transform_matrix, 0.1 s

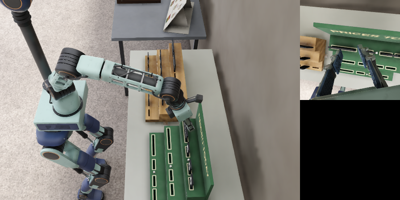R 600 -201 298, 31 13 -94, 38 -93 0, 46. Base. Camera 447 -860 1310, 0 61 -79, 100 -1 -1
matrix: 0.872 0.378 0.312 0.600 0.356 -0.926 0.126 -0.201 0.336 0.002 -0.942 0.298; gripper: 0.046
base: 0.000 0.000 0.000

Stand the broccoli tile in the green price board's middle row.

matrix: 0.830 0.472 0.296 0.599 0.442 -0.881 0.166 -0.148 0.339 -0.006 -0.941 0.294; gripper: 0.042
